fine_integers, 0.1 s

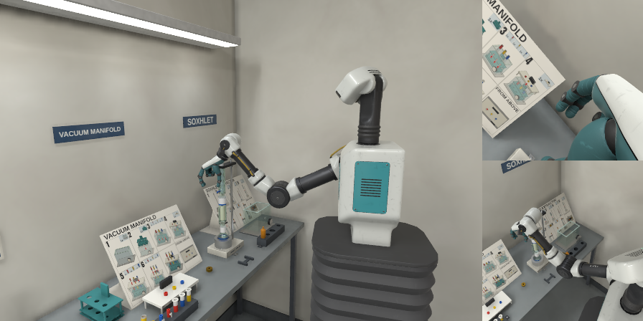R 630 -260 388, 0 -3 -100, 100 3 0, 55, tips 15 11 124, 23 82 125, 7 82 125, -10 40 66, -21 39 60. Base. Camera 90 1046 766, 28 -94 -19, -96 -29 -1
62984,-25951,38810,21731,22353,-343,5548,1511,1133,12434,2340,8182,12529,683,8179,12472,-1000,4018,6570,-2103,3877,5969,0,0,0

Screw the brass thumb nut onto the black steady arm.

62763,-23764,33024,21400,22797,-292,5578,1514,1115,12434,2337,8201,12530,681,8197,12475,-1009,4014,6560,-2070,3869,5971,3,4,-1
